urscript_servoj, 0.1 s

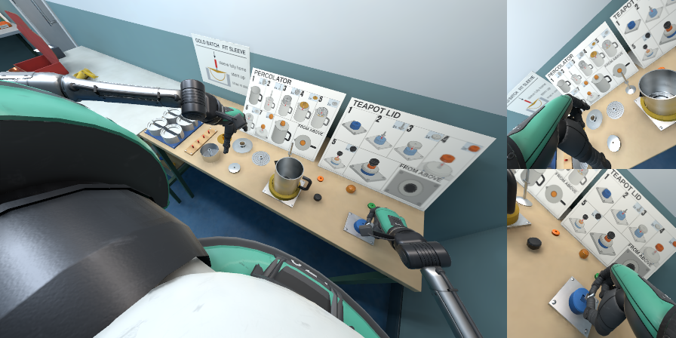R joints -6 39 -23 112 11 -48 30, 419 -205 848, 10 2 -100, 98 15 10, 0, tips 17 36 106, 19 52 108, 7 44 68, -10 42 60, -21 40 54. L joints 14 94 -32 135 45 -51 61, 386 296 1032, 1 0 -100, -100 1 -1, 70, tips 15 12 123, 15 -103 125, 6 -44 74, -10 -40 66, -21 -39 60. Torso joints 386. Base. Head 31 54. Camera 70 37 1433, 49 30 -82, 51 -86 -1
servoj([-0.1117, 0.6742, -0.4037, 1.9485, 0.1989, -0.8447, 0.5316]) # right
rq_move(255) # right
set_thumb([0.017, 0.036, 0.106]) # right
set_index([0.019, 0.052, 0.108]) # right
set_middle([0.007, 0.044, 0.068]) # right
set_ring([-0.010, 0.042, 0.060]) # right
set_little([-0.021, 0.040, 0.054]) # right
servoj([0.2527, 1.6430, -0.5634, 2.3628, 0.7914, -0.8855, 1.0688]) # left
rq_move(68) # left
set_thumb([0.015, 0.012, 0.123]) # left
set_index([0.015, -0.103, 0.125]) # left
set_middle([0.006, -0.044, 0.074]) # left
set_ring([-0.010, -0.040, 0.066]) # left
set_little([-0.021, -0.039, 0.060]) # left
set_torso([0.386])
set_base([0.000, 0.000, 0.0000])
set_head([0.5380, 0.9468])

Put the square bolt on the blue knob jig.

servoj([-0.0978, 0.6708, -0.4119, 1.9460, 0.1994, -0.8700, 0.5262]) # right
set_thumb([0.018, 0.039, 0.105]) # right
set_index([0.019, 0.050, 0.106]) # right
set_middle([0.006, 0.044, 0.067]) # right
set_little([-0.021, 0.040, 0.055]) # right
set_index([0.015, -0.106, 0.123]) # left
set_base([0.000, 0.000, -0.0001])
